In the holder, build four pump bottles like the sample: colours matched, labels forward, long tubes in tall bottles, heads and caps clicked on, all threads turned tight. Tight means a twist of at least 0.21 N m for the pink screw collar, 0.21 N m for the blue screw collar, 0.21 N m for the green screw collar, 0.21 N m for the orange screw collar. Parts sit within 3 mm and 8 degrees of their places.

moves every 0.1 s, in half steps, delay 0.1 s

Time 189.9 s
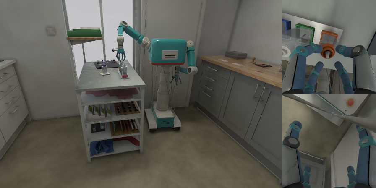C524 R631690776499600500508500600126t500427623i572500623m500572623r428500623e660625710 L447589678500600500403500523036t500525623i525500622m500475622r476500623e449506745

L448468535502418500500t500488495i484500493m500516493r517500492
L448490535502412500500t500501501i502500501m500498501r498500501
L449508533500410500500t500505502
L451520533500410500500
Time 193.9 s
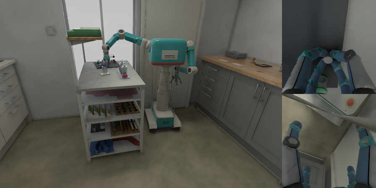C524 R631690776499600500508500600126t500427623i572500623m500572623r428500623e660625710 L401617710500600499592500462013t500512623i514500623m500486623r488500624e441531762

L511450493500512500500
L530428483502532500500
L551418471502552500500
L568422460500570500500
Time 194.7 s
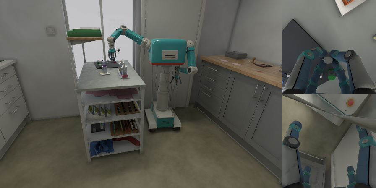C524 R631690776499600500508500600126t500427623i572500623m500572623r428500623e660625710 L425592696499600500532500405013t500512623i514500623m500486623r488500623e447517762

L584470446500588500500
L580476445500586498500
L573482447498582498500
L560486458498568500500
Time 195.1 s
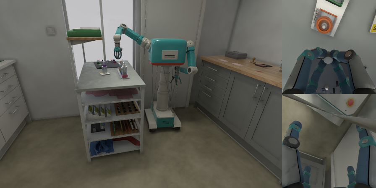C524 R631690776499600500508500600126t500427623i572500623m500572623r428500623e660625710 L440588686500600501477500403013t500512623i514500623m500486623r488500623e446514756

L543490470500548500500
L522496484500526498500
hold
hold
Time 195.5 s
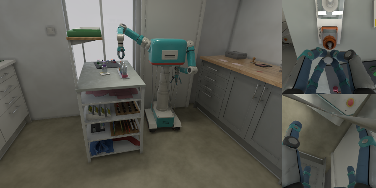C524 R631690776499600500508500600126t500427623i572500623m500572623r428500623e660625710 L448586680501600500449501414013t500512623i514500623m500486623r488500623e445514750

hold
L501500490500502500500t500493496m501514493
L502502482
L500506482500502502500
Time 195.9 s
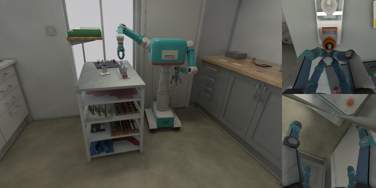C524 R631690776499600500508500600126t500427623i572500623m500572623r428500623e660625710 L448587679501600500448501415013t500512623i514500623m500486623r488500623e445514749

L499506488
L500508496
L500510500i486499493m501514492r513499493
hold
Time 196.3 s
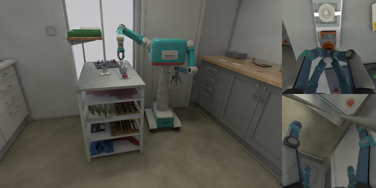C524 R631690776499600500508500600126t500427623i572500623m500572623r428500623e660625710 L448589677500600500448500415013t500512623i514500623m500486623r488500623e444515747

Li486499493m501513492r513499493
Li486499493m501513493r513499493
hold
Lt500490495i482499490m501518490r517499490
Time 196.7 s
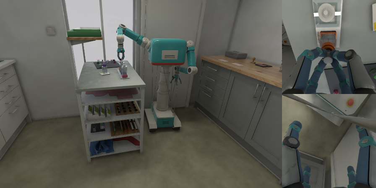C524 R631690776499600500508500600126t500427623i572500623m500572623r428500623e660625710 L448589677500600500448500415013t500512622i514500623m500486622r488500623e444515746

Lt500481488i470499478m501530479r529499478
L500504500t500472479i460500463m501539464r539500463
L500510500m501539464
L502516500i460499463m501539463
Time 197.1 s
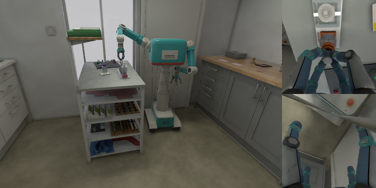C524 R631690776499600500508500600126t500427623i572500623m500572623r428500623e660625710 L448589677500600500448500415011t500510622i514500622m500486622r490500622e444515746

L502522502m501539463
L502526502t500476481i460499462m501540463r536499467
L502522502
Lt500475480i461500464m500539465r536500466
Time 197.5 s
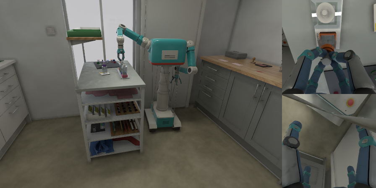C524 R631691776499600500508500600126t500427623i572500623m500572623r428500623e660625710 L448591677499600499447499415009t500509621i514500622m500486622r491500621e444515746

hold
L502514502t500481486i467500475m500532476r530500476
L504504502t500493496i487500494m500513494r512500494
L504496502t500501500i500500501m500500501r499500500
L502496502t500502500i501500500m500499500r498500500
Lt500502499i502500499m500498499r498500499
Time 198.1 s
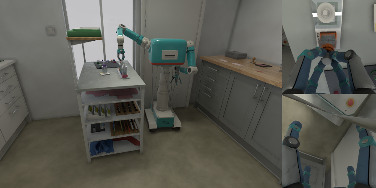C524 R631690776499600500508500600126t500427623i572500623m500572623r428500623e660625710 L448591677500600500448500415014t500512622i516500624m500484623r489500622e444515746

Lt500502499i503500499m500497499r498500499
Lt500510500i508500499m500491499r489500500
Lt500511502i508500500m500492501r487500501
Lt500508502i505500501m500495501r491500502
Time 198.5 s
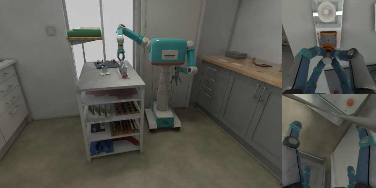C524 R631690776499600500508500600126t500427623i572500623m500572623r428500623e660625710 L448591677500600500448500415021t500516621i519500623m500481622r485500622e444515746

L500494500r496500501
L500474502
L497454506t500505500i504500500m500496500r496500500
L492444523t500507500i507500500m500493500r493500500
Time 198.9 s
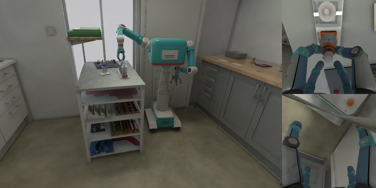C524 R631690776499600500508500600126t500427623i572500623m500572623r428500623e660625710 L448589677500600500448500415034t500523623i524500623m500476623r476500623e444515747

L484446545500498500500m500494500
L473458572500496500500i504500500
L463472593500496498500
L456490602
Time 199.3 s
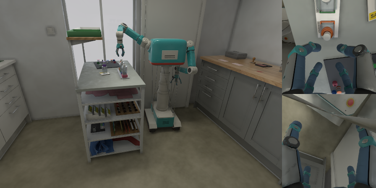C524 R631690776499600500508500600126t500427623i572500623m500572623r428500623e660625710 L445578687500600500449500414047t500530623i530500623m500470623r470500623e449511758

L454506604
L454518604
L454524604
L454530602
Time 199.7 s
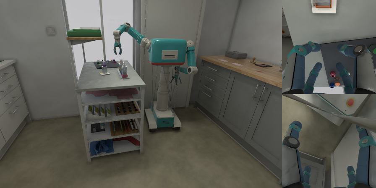C524 R631690776499600500508500600126t500427623i572500623m500572623r428500623e660625710 L435579709501600500450500414047t500530623i531500623m500469623r469500623e458511776

L454534600
L454538600
L456538600500502502500
L456540598
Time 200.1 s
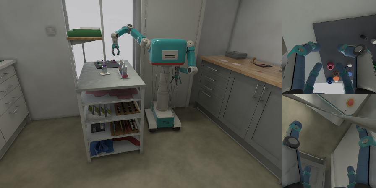C524 R631690776499600500508500600126t500427623i572500623m500572623r428500623e660625710 L425587731501600500450500414047t500530623i531500623m500469623r469500623e465516789

L456540598
L454540598502502500500
L454540598
L457540596500502500500
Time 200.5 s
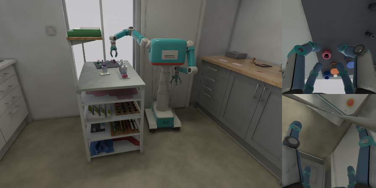C524 R631690776499600500508500600126t500427623i572500623m500572623r428500623e660625710 L415596753500600499448499414047t500530623i531500623m500469623r469500623e470523797

L459538592
L466530577
L477522554
L487510527
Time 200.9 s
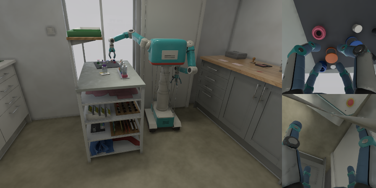C524 R631690776499600500508500600126t500427623i572500623m500572623r428500623e660625710 L406605773500600499447499415047t500530623i531500623m500469623r469500623e471532801

hold
hold
hold
hold
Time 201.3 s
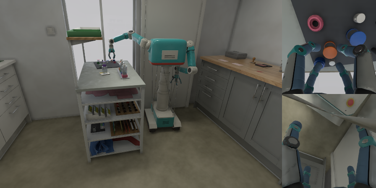C524 R631690776499600500508500600126t500427623i572500623m500572623r428500623e660625710 L405606776500600499448499415047t500530623i531500623m500469623r469500623e470534802

hold
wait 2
L498510498
L498524500
L496530500
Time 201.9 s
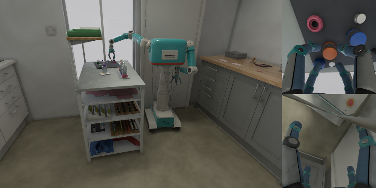C524 R631690776499600500508500600126t500427623i572500623m500572623r428500623e660625710 L404608776500600499448499415047t500530623i531500623m500469623r469500623e470534802

L498528500
L500516500
L500504500t500496500i495500500m500504500r504500500
Lt500495500i494500500m500505500r505500500
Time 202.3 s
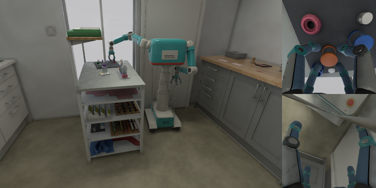C524 R631690776499600500508500600126t500427623i572500623m500572623r428500623e660625710 L404613776500600499447499415047t500530623i531500623m500469623r469500623e469538802

Lm500505500r505500500
Lt500495500i494500500m500505500r505500500
Lt500495500i494500500m500505500r505500500
Lt500495500i494500500m500505500r505500500
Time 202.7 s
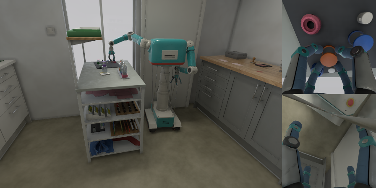C524 R631690776499600500508500600126t500427623i572500623m500572623r428500623e660625710 L404613776500600499447499415035t500524623i524500624m500475623r475500623e469538802

Lt500495500i494500500m500505500r505500500
Lt500499500i498500499m500502499r501500499
Lt500491495i485500492m500515493r514500493
Lt500482490i473500484m500527485r527500485
L500494498t500477486i467500477m500534478r534500478
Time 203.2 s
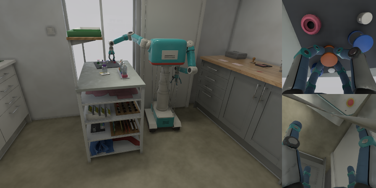C524 R631690776499600500508500600126t500427623i572500623m500572623r428500623e660625710 L404613776500600499447499415029t500521623i520500623m500478623r478500623e469538802

L503474494m500533478
L508448485i469500479
L518426464500502500500t500480488i470500480
L528416440502502500500
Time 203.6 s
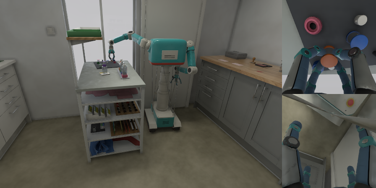C524 R631690776499600500508500600126t500427623i572500623m500572623r428500623e660625710 L405608775500600499447499415026t500518621i518500622m500479623r479500622e470534802

L536420421502502500500
L541430408
L546446400
L548460396
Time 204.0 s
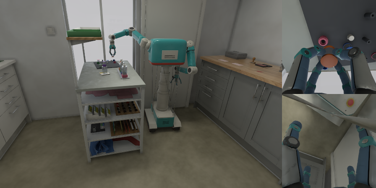C524 R631690776499600500508500600126t500427623i572500623m500572623r428500623e660625710 L412591759499600500446500416026t500518622i518500622m500479623r479500622e471523798

L549470392
L549476390
L549480390
L549482390
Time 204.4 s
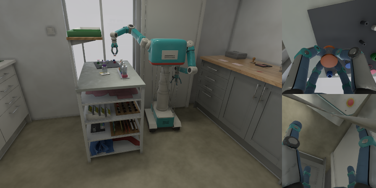C524 R631690776499600500508500600126t500427623i572500623m500572623r428500623e660625710 L423584736500600500446500416026t500518621i518500622m500479623r479500622e467515791

L547484390i470499480m499533477r533499478
L549484390i470499480m499533477r533499478
L549486390i470499481m499533478r533499478
L549488390i470499481m499533478r533499478
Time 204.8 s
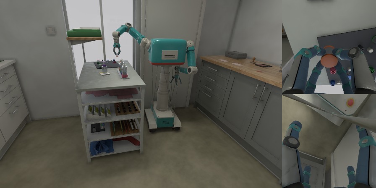C524 R631690776499600500508500600126t500427623i572500623m500572623r428500623e660625710 L433581712500600500446500416026t500518622i518500622m500479622r479500622e459511778

L549492390i470499481m499533478r533499478
L546494394i470499481m498533478r533499478
L539496413498498500500i470499481m498533478r533499478
L528498438i470499481m498533478r533499478
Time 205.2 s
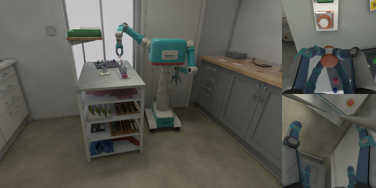C524 R631690776499600500508500600126t500427623i572500623m500572623r428500623e660625710 L445579686500600500447500415026t500518622i518500622m500479622r479500622e448511755

L513498469t500480489i470499481m498533478r533499478
L503498490i470498481m498533478r533499478
Li470498481m498533478r533498478
L500498500i470498481m498533478r533498478
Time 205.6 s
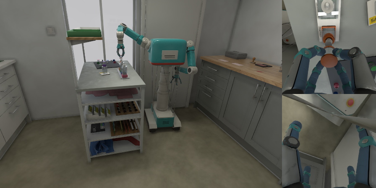C524 R631690776499600500508500600126t500427623i572500623m500572623r428500623e660625710 L448580680500600500447500415026t500518622i518500622m500479622r479500622e446512751

Li470498481m498533478r533498478
Li470498481m498533478r534498478
Li470498481m498533478r534498478
L500498502i470498481m498533478r534498478
Li470498481m498533478r533498478
Li470498481m497533478r533498478
Li470498481m497533478r534498478
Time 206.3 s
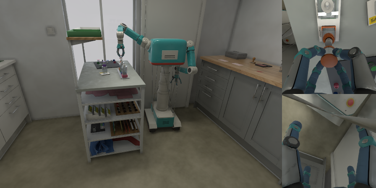C524 R631690776499600500508500600126t500427623i572500623m500572623r428500623e660625710 L448580680500600499447500415026t500518622i518500622m500479622r479500622e446512752

Li470498481m497533478r534498478
L503502492502500500500i470498481m497533477r534498477
L506506476506500501500i470498481m497533477r534498477
L506518475i470498481m497534477r534498477
L503532486i470498481m497534477r534498477
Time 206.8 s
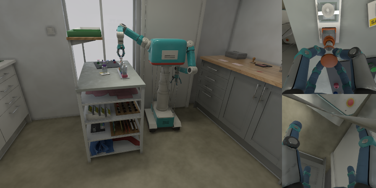C524 R631690776499600500508500600126t500427623i572500623m500572623r428500623e660625710 L448581677500600502447502415026t500518622i518500622m500479622r479500622e445513748

L502536498i471498481m497534477r534498477
L502532500i471498481m497534477r534498477
L500528500i471498482m497534477r534498477
L500528500t499480489i471498482m497534477r534498477
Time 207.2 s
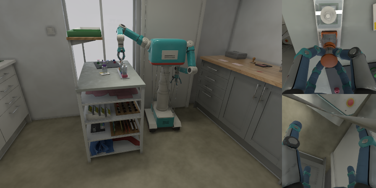C524 R631690776499600500508500600126t500427623i572500623m500572623r428500623e660625710 L449588676500600502447502415026t500518622i518500622m500479622r479500622e444515745

L500524500t499481489i471498482m497533478r533498478
L500522500502500500500t500479488i469500479m500532479r532500480
L500516500
L500508500
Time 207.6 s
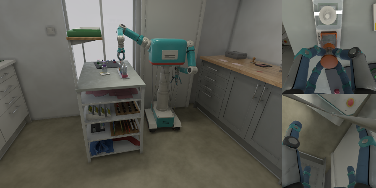C524 R631691776499600500508500600126t500427623i572500623m500572623r428500623e660625710 L449589676499600502447501415026t500518621i518500622m500479622r479500622e444515744

L500498500
L500490500
L500488500
L500488500
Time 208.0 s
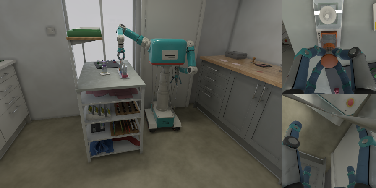C524 R631690776499600500508500600126t500427623i572500623m500572623r428500623e660625710 L449588676499600502447502415026t500518622i518500622m500479622r478500622e444515744

hold
hold
hold
L500504500
L500508500t500484492i476500486m500526486r526500486
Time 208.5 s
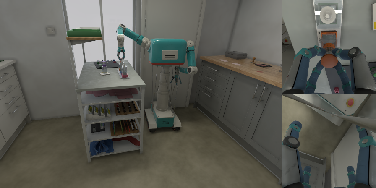C524 R631690776499600500508500600126t500427623i572500623m500572623r428500623e660625710 L449588676499600502447502415026t500518622i518500622m500479622r478500622e444515745

Lt500494497i491500496m500510496r510500496
Lt500501500i501500500m500499500r499500500
Lt500502500i502500500m500498500r498500500
Lt500503500i502500500m500498500r497500500
Lt500504500i503500500m500497500r497500500
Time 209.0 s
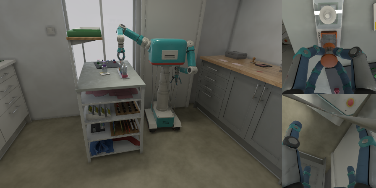C524 R631690776499600500508500600126t500427623i572500623m500572623r428500623e660625710 L449589676499600502447502415031t500521622i521500622m500476623r476500623e444515744

Lt500508500i509500500m500493500r493500500
Lt500507501r495500500
Lt500505501i507500501m500496500
Lt500503501
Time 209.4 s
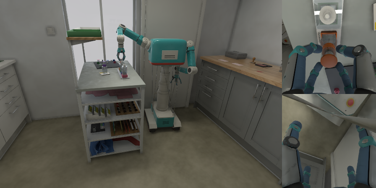C524 R631690776499600500508500600126t500427623i572500623m500572623r428500623e660625710 L449589676499600502447502415044t500528623i528500622m500470623r470500623e444515744

Lr499500500
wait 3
L500496502
L499478506
L497456514500504500500
L486442537498510498500
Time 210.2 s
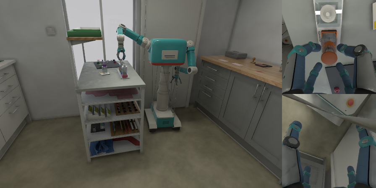C524 R631690776499600500508500600126t500427623i572500623m500572623r428500623e660625710 L449586677499600502447502415047t500530623i530500623m500470623r469500623e444514745

L478440564498518496500
L469448587498528498500
L466460599498536498500
L462478605498542500500
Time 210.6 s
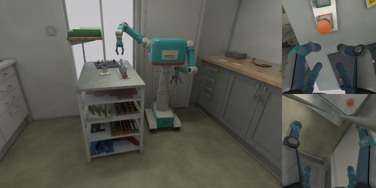C524 R631690776499600500508500600126t500427623i572500623m500572623r428500623e660625710 L443575692501600501434501425047t500530623i530500623m500470623r469500623e451509760

L458496606500546500500
L454510606502546500500
L454520602502546500500
L454528602502544500500
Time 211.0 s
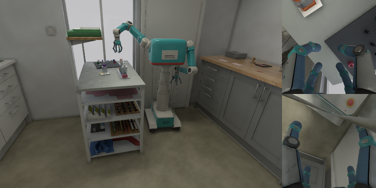C524 R631690776499600500508500600126t500427623i572500623m500572623r428500623e660625710 L434575715502600500412501452047t500530623i530500623m500470623r469500623e462506778

L456534602500540500500
L458538600500538500500
L462540601502536500500
L464542601502534500500
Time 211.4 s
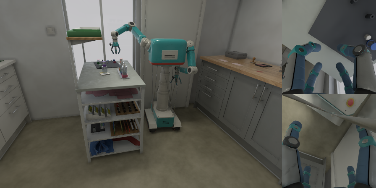C524 R631690776499600500508500600126t500427623i572500623m500572623r428500623e660625710 L425583737502600499402502480047t500530623i530500623m500470623r469500623e470509788

L468544599502532502500
L470546600502532502500
L470548600500532502500
L470548600500530500500
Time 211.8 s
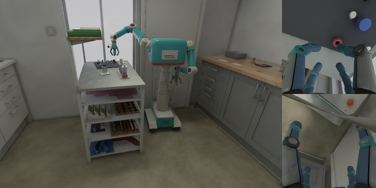C524 R631690776499600500508500600126t500427623i572500623m500572623r428500623e660625710 L417595762501600499400501508047t500530623i530500623m500470623r469500623e475515797

L472548600500530500500
L474548600502530502500
L477546594502528502500
L481536576500522502500
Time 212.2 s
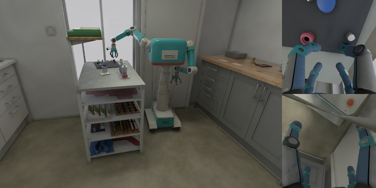C524 R631690776499600500508500600126t500427623i572500623m500572623r428500623e660625710 L412604781501600499404501528047t500530623i530500623m500470623r469500623e476522801

L485526555500516502500
L493512527502508500500
hold
hold
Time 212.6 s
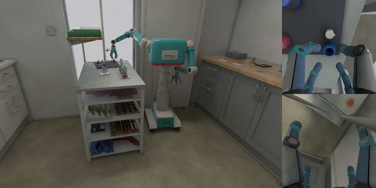C524 R631690776499600500508500600126t500427623i572500623m500572623r428500623e660625710 L409610791500600499407501537047t500530623i530500623m500470623r469500623e475528803

hold
hold
L498496498
hold
hold
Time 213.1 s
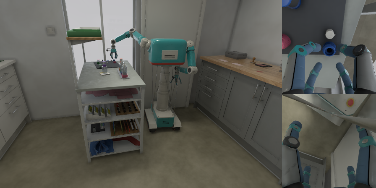C524 R631690776499600500508500600126t500427623i572500623m500572623r428500623e660625710 L409609791500600499407501537047t500530623i530500623m500470623r469500623e475528803

hold
L500512498
L498528498
L496534500
L498532500
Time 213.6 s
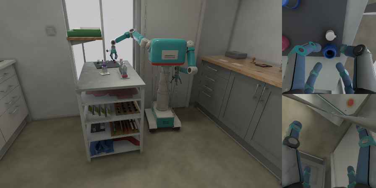C524 R631690776499600500508500600126t500427623i572500623m500572623r428500623e660625710 L409612791500600499407501537047t500530623i530500623m500470623r469500623e474530803

L500518500
Lt500496500i495500500m500504500r504500500
Lt500495500m500505500
L500498498t500495500i494500500r504500500
